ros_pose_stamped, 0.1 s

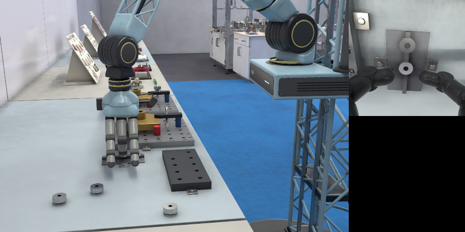R 629 331 31, 0 -1 -100, -9 100 -1, 34, tips 0 -30 158, 30 124 158, 0 27 160, -30 125 157. Base. Camera 522 1415 427, -4 -96 -27, -100 4 -1
pose: {position: {x: 0.6286, y: 0.3313, z: 0.0308}, orientation: {x: -0.046, y: 0.999, z: -0.003, w: 0.000}}
gripper: {position: 0.0342}
thumb: {thumb_x: 0.0000, thumb_y: -0.0301, thumb_z: 0.1579}
index: {index_x: 0.0303, index_y: 0.1237, index_z: 0.1579}
middle: {middle_x: 0.0000, middle_y: 0.0274, middle_z: 0.1598}
ring: {ring_x: -0.0303, ring_y: 0.1248, ring_z: 0.1568}
base: {forward: 0.0000, left: 0.0000, turn_left: 0.000}

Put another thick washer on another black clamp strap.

pose: {position: {x: 0.6289, y: 0.3306, z: 0.0287}, orientation: {x: -0.044, y: 0.999, z: -0.002, w: 0.002}}
gripper: {position: 0.0344}
thumb: {thumb_x: 0.0000, thumb_y: -0.0304, thumb_z: 0.1577}
index: {index_x: 0.0303, index_y: 0.1244, index_z: 0.1575}
middle: {middle_x: 0.0000, middle_y: 0.0277, middle_z: 0.1599}
ring: {ring_x: -0.0303, ring_y: 0.1244, ring_z: 0.1570}
base: {forward: 0.0001, left: 0.0000, turn_left: 0.000}
